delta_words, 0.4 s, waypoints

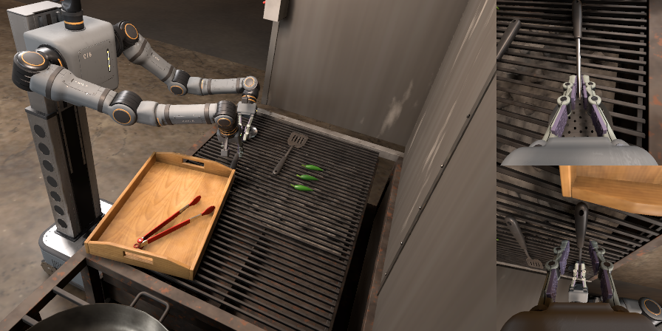R 37 799 1158, 19 90 39, -97 12 19, 36. L 72 845 1339, -8 68 -73, -98 8 19, 8. Camera 869, 7 59 80, 99 -11 0

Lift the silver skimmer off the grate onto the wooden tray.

R right 1 down 9 away 1 tipaway 0 L down 1 tipaway 0 close 8
